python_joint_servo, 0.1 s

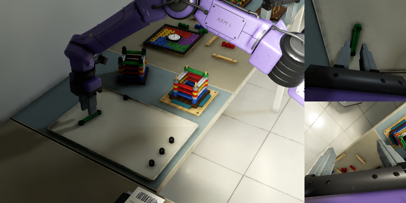R joints 151 10 56 112 -13 -73 88, 359 8 1042, 0 0 -100, 0 100 0, 94. L joints 112 24 -33 62 45 -63 73, 501 598 829, -1 0 -100, -95 -32 1, 24. Torso joints 725. Base. Camera -453 886 1622, 69 -37 -62, -48 -88 0
right.servo_j([2.629, 0.169, 0.973, 1.956, -0.228, -1.278, 1.537])
right.gripper.move(0.094)
left.servo_j([1.961, 0.427, -0.582, 1.079, 0.781, -1.105, 1.282])
left.gripper.move(0.024)
torso.move(0.725)
base.move(0.000, 0.000, 0.000)

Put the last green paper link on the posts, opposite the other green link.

right.servo_j([2.628, 0.167, 0.973, 1.953, -0.228, -1.279, 1.537])
left.servo_j([1.959, 0.426, -0.580, 1.078, 0.781, -1.096, 1.278])
base.move(0.000, 0.000, -0.001)
